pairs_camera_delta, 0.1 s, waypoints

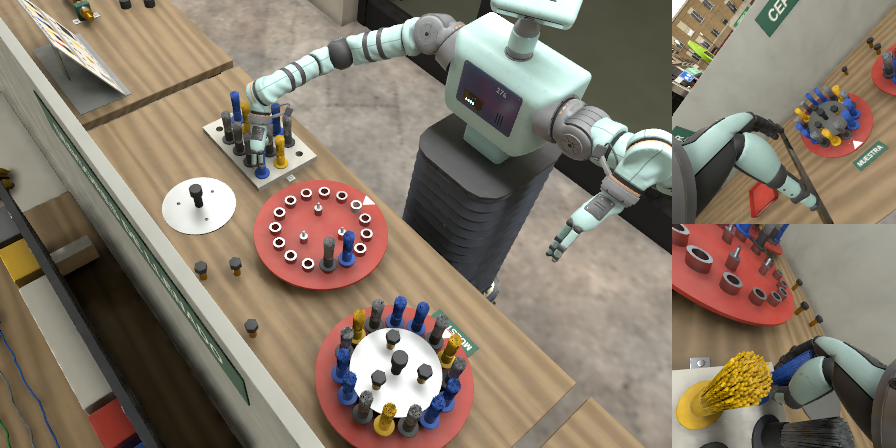R -221 -184 1637, -4 59 80, -19 78 -59, 18, tips 13 25 104, 20 56 105, 5 55 105. L 435 31 1036, -5 59 80, 78 -48 40, 81, tips 13 10 103, 18 -89 104, 3 -90 105. Base. Camera 1291, 4 -59 -80

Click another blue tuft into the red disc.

R: position x=+4 y=-39 z=-56 rotation rx=+0.0 ry=+0.1 rz=+0.1 grip=-15 thumb thumb_x=+2 thumb_y=+17 thumb_z=-6 index index_x=-1 index_y=-9 index_z=-2 middle middle_x=+0 middle_y=-9 middle_z=-4 | L: position x=+0 y=+0 z=+0 rotation rx=+0.2 ry=+0.0 rz=+0.0 | base forward=+0 left=+1 turn_left=+0.0
